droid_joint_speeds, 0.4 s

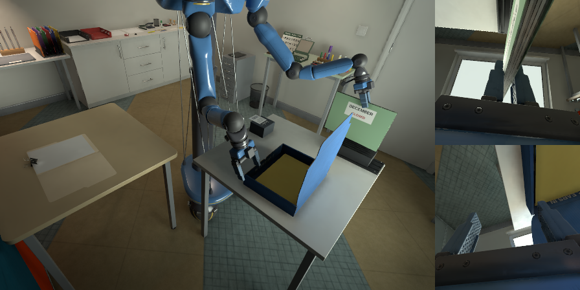R joints 26 21 93 18 -99 -19, 578 -380 204, 34 17 -92, -1 98 18, 90. L joints 15 42 76 10 -88 -19, 745 354 319, 52 -4 -85, 11 99 2, 16. Torso joints 713. Base. Camera 965 -985 856, -55 58 -60, 70 71 5

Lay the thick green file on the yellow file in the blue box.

[0.00, 0.00, -0.01, 0.00, 0.00, 0.00, 0.05, -0.14, -0.62, 1.10, 0.13, -0.45, -0.22, 1.00, 0.000, 0.000, 0.000, 0.000]
